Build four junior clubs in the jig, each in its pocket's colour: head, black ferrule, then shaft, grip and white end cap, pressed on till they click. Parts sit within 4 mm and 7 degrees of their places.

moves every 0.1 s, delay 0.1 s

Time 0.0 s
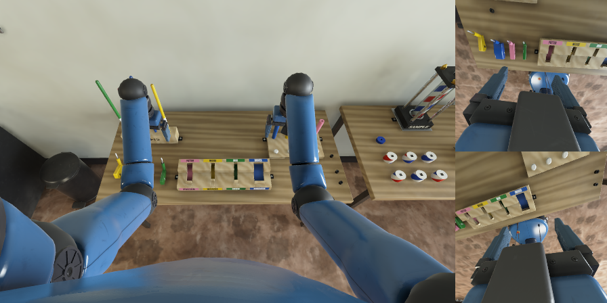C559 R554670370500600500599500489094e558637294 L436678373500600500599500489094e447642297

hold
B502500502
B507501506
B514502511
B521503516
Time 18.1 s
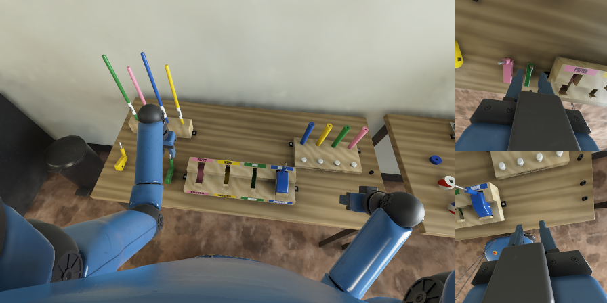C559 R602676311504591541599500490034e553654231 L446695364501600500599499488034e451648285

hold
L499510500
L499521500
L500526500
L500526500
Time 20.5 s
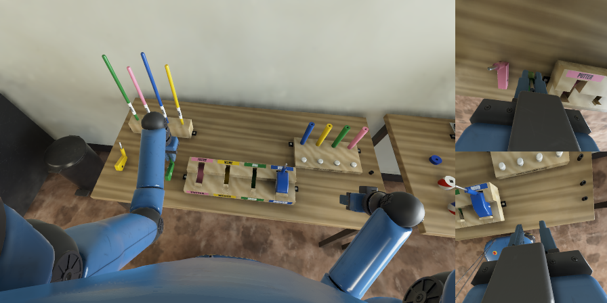C559 R602676311504591541599500490034e553654230 L448701363502600502599498489014e452649283

L552476494504497493500
L558481495504497493500
L560486496504497493500
L562490498504498493500
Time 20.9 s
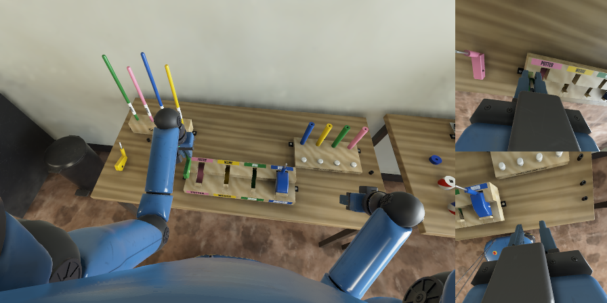C559 R602676311504591541599500490034e553654231 L469690361511599508599490494014e456651279

L562494499503500494500
L562497501502501495500
L562501500501502496500
L562505498500503497500
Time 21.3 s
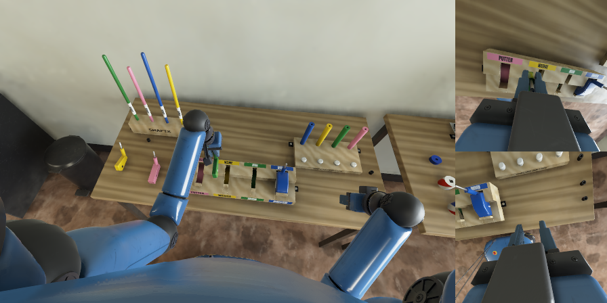C559 R602676311504591541599500490034e553654231 L496687361519597513598482495014e462650279

L560506495500503498500
L556507490500503499500
L547508488500503499500
L532508489499503499500
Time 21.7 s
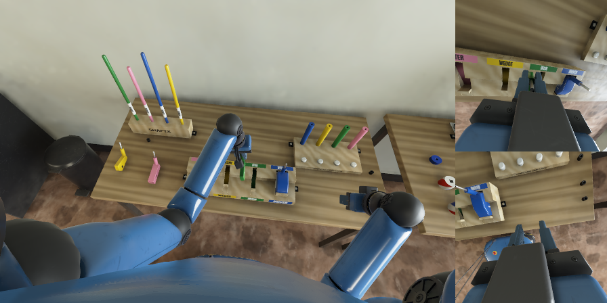C559 R602676311504591540599500490034e553654230 L522690358521597512597480491014e471648282

L517506492
L506504496
hold
hold
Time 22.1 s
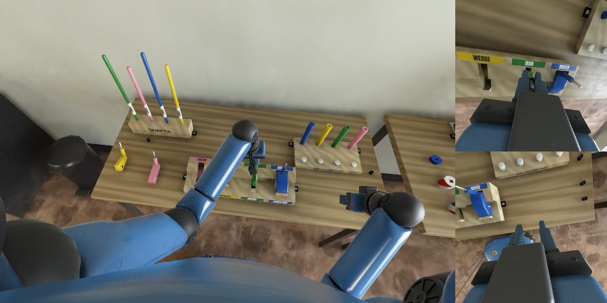C559 R602676311504591541599500490034e553654230 L531693355522597511597479488014e474647282

hold
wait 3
L499501500
L499503500
L499504500
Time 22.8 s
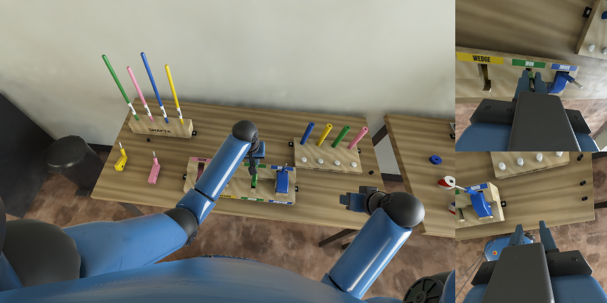C559 R602676311504591541599500490034e553654230 L531693355523597511597479488014e474647282

L500504500
L500503500
L499502500
L498501499
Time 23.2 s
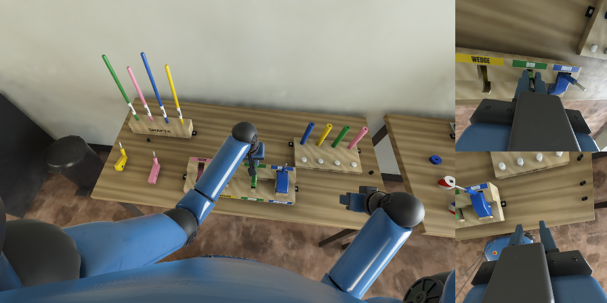C559 R602676311504591541599500490034e553654230 L531695355523597511597479488014e474647282

L498501499
hold
L500501500500500502500
L501502500501500505500
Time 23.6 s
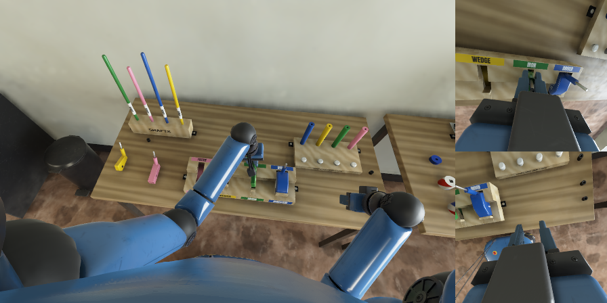C559 R602676311504591541599500490034e553654231 L530696355523597511597478488014e473647282

L502503500501500507500
L502503500501500507500
L502502501501500506500
L501501502503500505500
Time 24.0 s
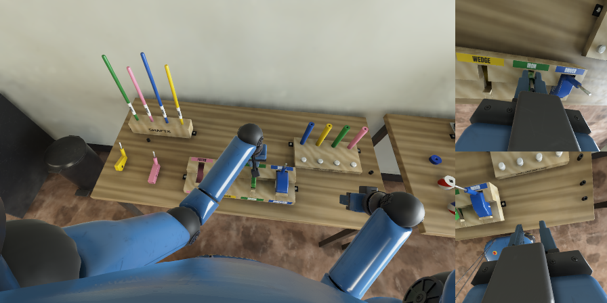C559 R602676311504591541599500490034e553654231 L531697355514598512598487488014e476646283

L501499500506500503500
L500498498508500502500
L500498498509500501500
L500499499507500501500
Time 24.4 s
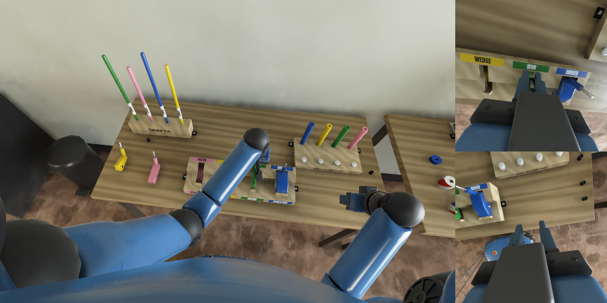C559 R602676311504591541599500490034e553654231 L532697355509598520599493488014e477647281

L500500499504500501500
L500500500503501502500
L501500500503502502500
L501501500
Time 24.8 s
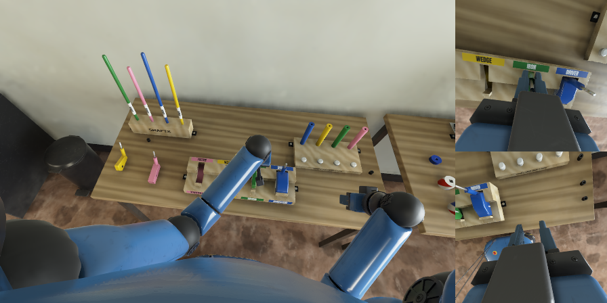C559 R602676311504591541599500490034e553654231 L532697354507596528599496487014e476648278

L500501500502501501500
L500503499501499501500
L500505499
L500506499500499501500
